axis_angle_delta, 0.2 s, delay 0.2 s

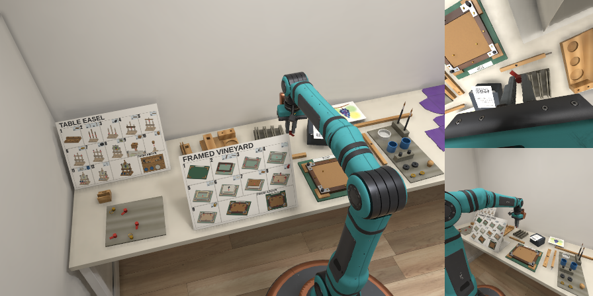R 590 23 973, 0 1 -100, 13 99 1, 13. Base. Camera -475 451 2008, 70 -10 -70, -20 -98 -6

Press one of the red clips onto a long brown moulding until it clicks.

position: -3.3 -12.3 -6.1; rotation: -0.05 -0.01 -1.00 19.2; gripper: 0.0
base: 0.0 0.0 0.0
